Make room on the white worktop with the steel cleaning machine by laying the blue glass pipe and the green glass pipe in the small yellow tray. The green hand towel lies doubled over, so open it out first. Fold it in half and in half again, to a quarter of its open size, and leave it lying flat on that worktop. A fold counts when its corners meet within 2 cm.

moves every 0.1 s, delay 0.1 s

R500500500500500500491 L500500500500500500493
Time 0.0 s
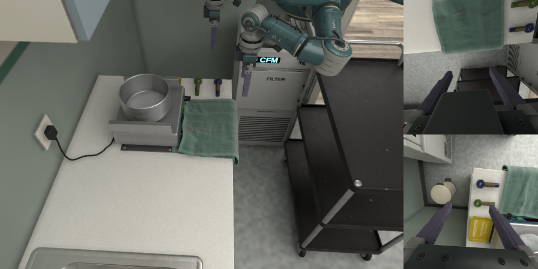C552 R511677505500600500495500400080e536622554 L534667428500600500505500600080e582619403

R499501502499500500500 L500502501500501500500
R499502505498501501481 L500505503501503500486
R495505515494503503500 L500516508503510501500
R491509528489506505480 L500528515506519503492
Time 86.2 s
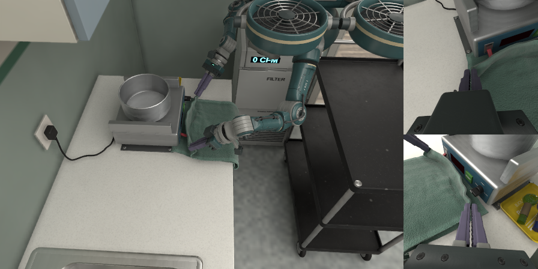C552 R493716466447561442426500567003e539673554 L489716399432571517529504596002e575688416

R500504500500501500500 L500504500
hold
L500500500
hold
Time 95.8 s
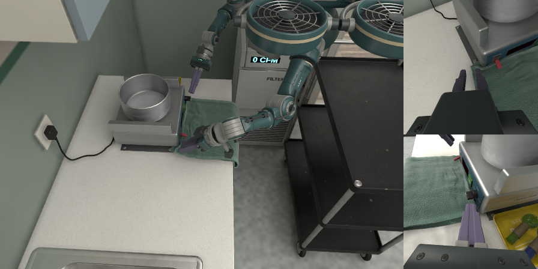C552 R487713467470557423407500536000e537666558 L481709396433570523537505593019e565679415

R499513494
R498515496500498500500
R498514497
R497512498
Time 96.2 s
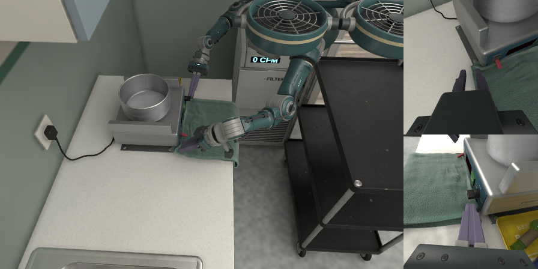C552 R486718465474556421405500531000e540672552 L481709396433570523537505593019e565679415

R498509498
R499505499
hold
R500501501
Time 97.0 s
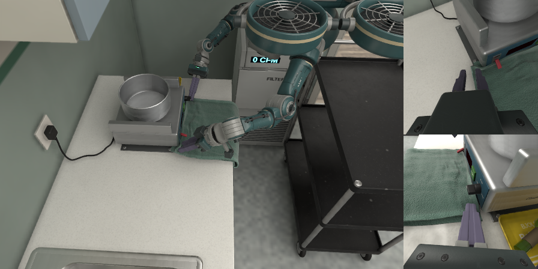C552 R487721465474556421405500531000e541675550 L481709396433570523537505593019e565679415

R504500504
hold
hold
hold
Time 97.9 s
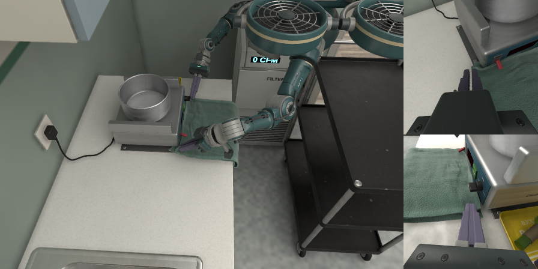C552 R488721467474556421405500531000e540674553 L481710396432570523535504594004e565680415

L495514503503495501500
L493515504
L492516504501498500500
L491514504
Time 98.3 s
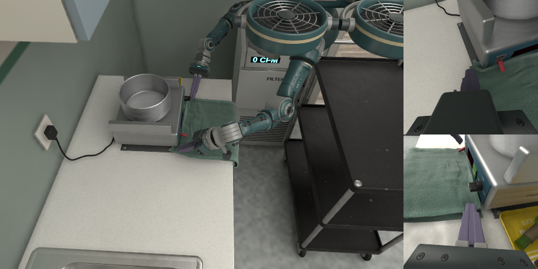C552 R488721467474556421405500531000e540674553 L479716397430568521530501596000e565683417

L490510504
L489506504
L489503505
L490501505
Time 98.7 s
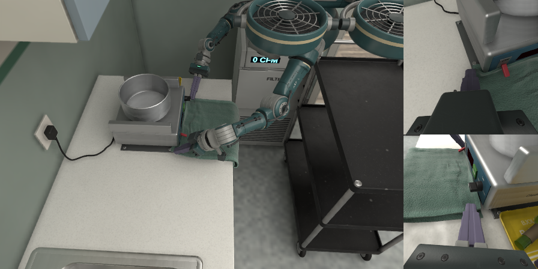C552 R488721467474556421405500531000e540674553 L474720399430568521529500596000e561683419

L490501505
L491502504
L493503504
L496503502
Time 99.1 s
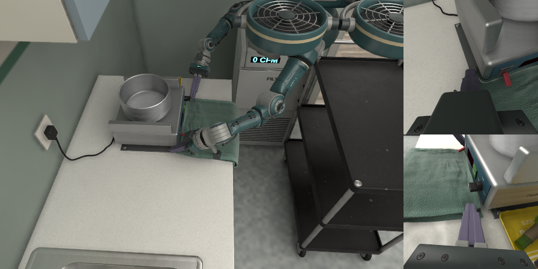C552 R488721467474556421405500531000e540674553 L471721401430568521529500596000e558681421

L497503501
L498503500
hold
hold
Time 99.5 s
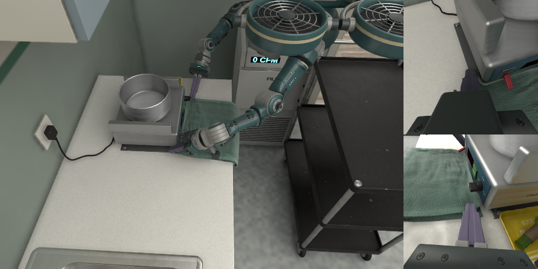C552 R488721467474556421405500531000e540674553 L470722401430568521529500596000e556681421

hold
L500500500
hold
L502500500
L503501500
L505501499
L505501499
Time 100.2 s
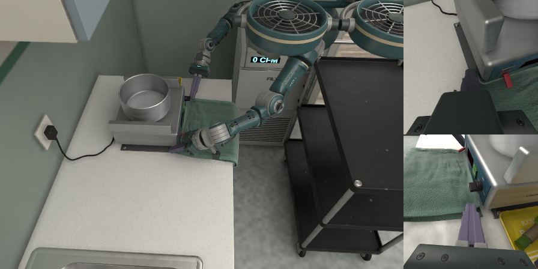C552 R488721467474556421405500531000e540674553 L470722401430568521529501596000e557682421

L505501499
L505501499
L505501499
L504501500
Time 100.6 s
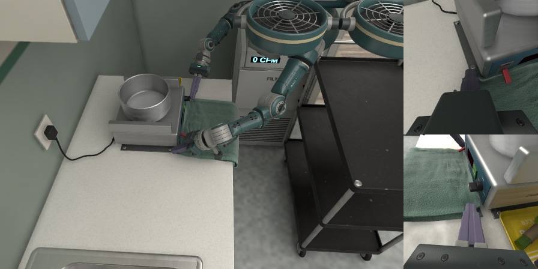C552 R488721467474556421405500531000e540674553 L472722401430568521529501596000e559683421

L503501500
hold
hold
hold
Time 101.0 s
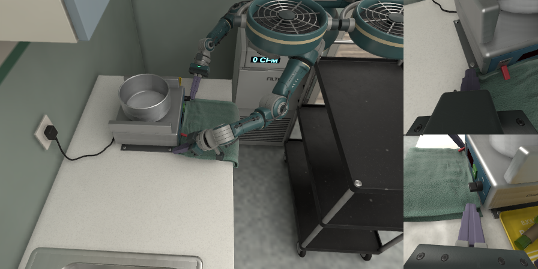C552 R488721467474556421405500531000e540674553 L473722400430568521529500596000e561684420

hold
L501501500
L503501500
L504500500
L505501500
L504501500
L503501500
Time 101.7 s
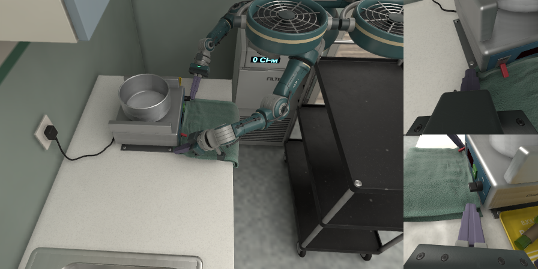C552 R488721467474556421405500531000e540674553 L475722400430568521529500596000e562685420

hold
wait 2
L501500500
R501499501500500500510 L500499500
R501497502500500500506 L500497500
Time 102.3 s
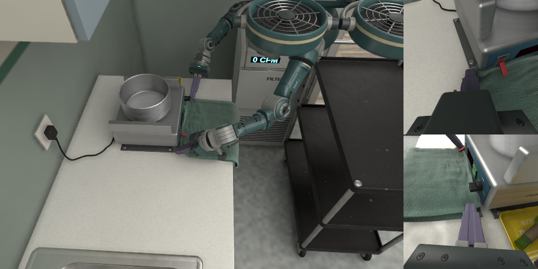C552 R488721467474556421405500531000e540674553 L475722400430568521529500596000e563685420

R501495503500500500510 L499494500
R502493503 L499490498
R504492504500500500508 L500487497500500500510
R506491507 L504484495
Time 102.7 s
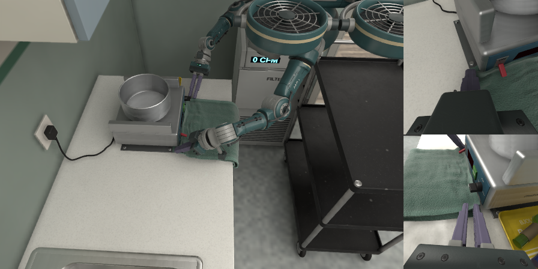C552 R488720468474556421405500531010e539673556 L475720400430568521529500596000e563684419

R509491509500499500521 L507482493499501501524
R511490510 L512483491498503501500
R512490511 L515485490495506502500
R511491510500499500500 L518488490494507502500
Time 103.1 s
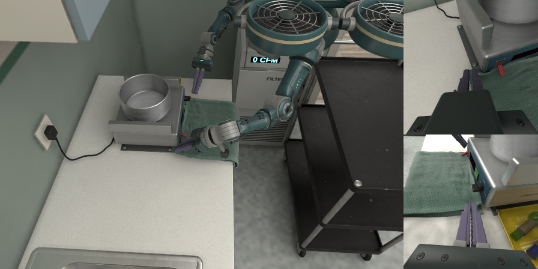C552 R491716471474556421405499531002e538670562 L478714397430568521531502595010e564682417

R509493509 L518491492493508502500
R506495506 L513495494495506501500
R504497503 L507498497497503501500
L502499499
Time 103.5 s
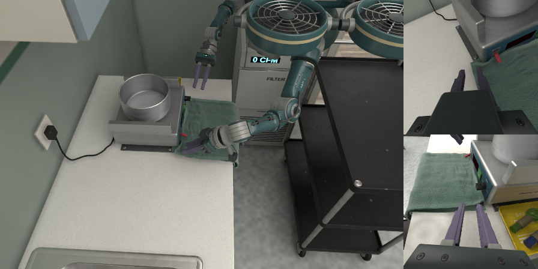C552 R495713474475556421405499530024e537666568 L484710394430568522540511591024e569681414

R501499500
hold
hold
hold
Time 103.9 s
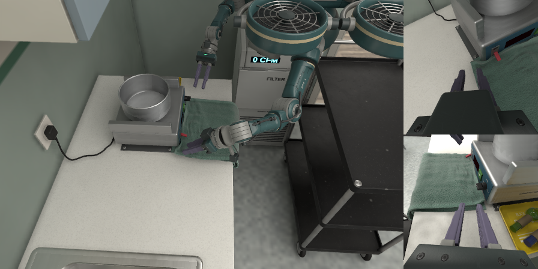C552 R495712475475556421405499530024e537666569 L485710394430568522540512591024e570682414

L500500501500501500514
L500501503501501500528
L500503508502500499500
L500505513503500499540
L499506516504500499540
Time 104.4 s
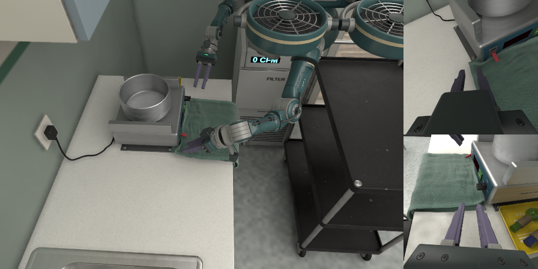C552 R495712475475556421405499530024e537666569 L485710396430568523540510591027e570682414

L499506518504501499540
L499506519504501499539
L499507519504501499500
L499508518504501500500
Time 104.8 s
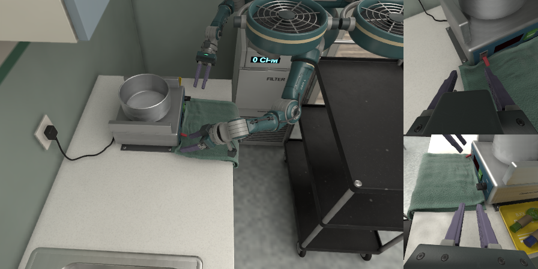C552 R495712475475556421405499530024e537666569 L485712402431567527541505591059e571685416

L497508516504501500500
L495511513
L492513510
L490513507
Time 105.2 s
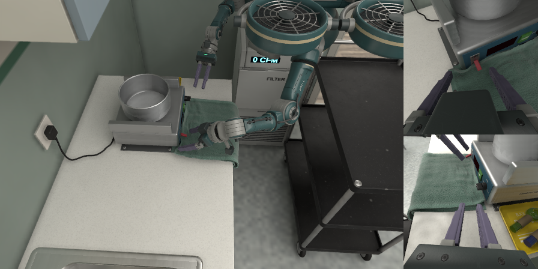C552 R495712475475556421405499530024e537666569 L483717409432566531542501591080e571688418

L489510505
L490507504
L491505503
L494505503
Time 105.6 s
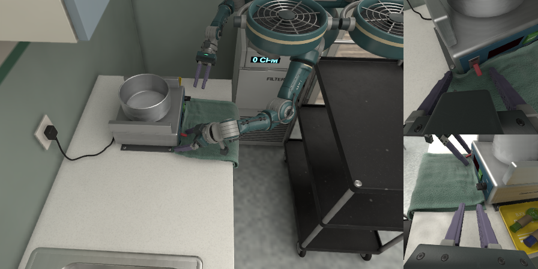C552 R495712475475556421405499530024e537666569 L479720411432566531542501591080e568689420

L496505502
L498504501
L499503500
hold
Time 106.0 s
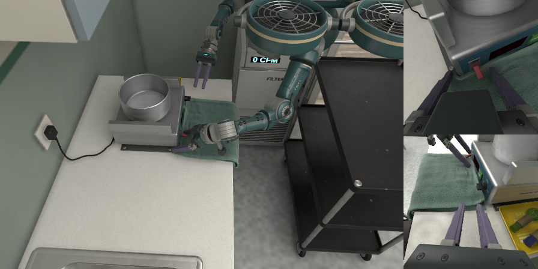C552 R495712475475556421405499530024e537666569 L477722412432566531542501591080e566689421

L501501500
L504501500
L507501500
L509501500
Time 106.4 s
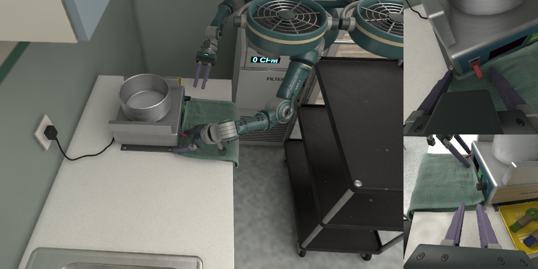C552 R495712475475556421405499530024e537666569 L478722412432566531542501591080e566689421

L509500500
L509501500
L510501500
L510501500
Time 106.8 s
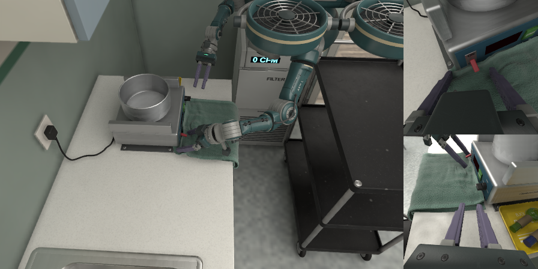C552 R495712475475556421405499530024e537666569 L482722411432566531542501591080e570691420

L508501500500500499500
L506501500
hold
hold
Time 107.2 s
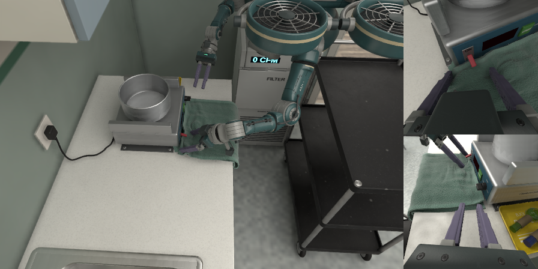C552 R495712475475556421405499530024e537666569 L484722411432566531542501591080e573691420

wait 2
R501501498499500500493
R501501495498501500486
R501501486497503501500e498496489
R502501477495504502483
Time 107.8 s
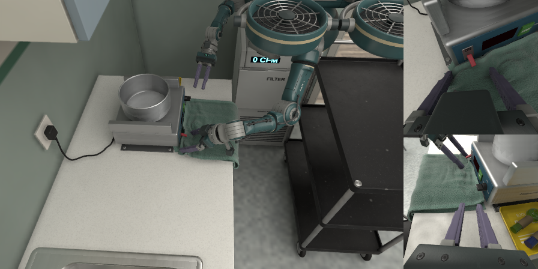C552 R495712474475555420405500530024e537666568 L484722411432566531542501591080e573691420

R505501469493505503500
R506501466492505503495
R505501466492506503500
R502502468493506503500
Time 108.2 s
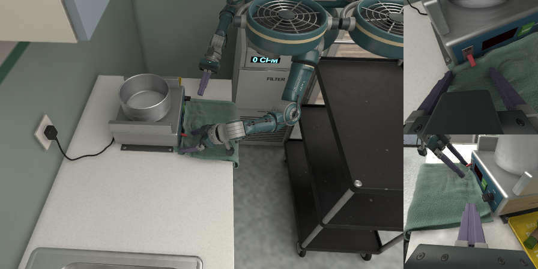C552 R497713463468547418407499536000e538670561 L484722411432566531542501591080e573691420

R499507471495505502500
R497511473496503502500
R497515477
R496517482
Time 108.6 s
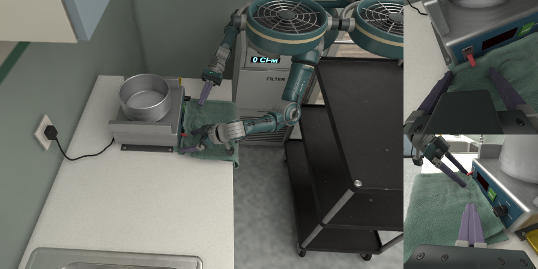C552 R497715450461540417409500542000e543680549 L484722411432566531542501591080e573691420

R496515489
R497511495
R499507499
hold
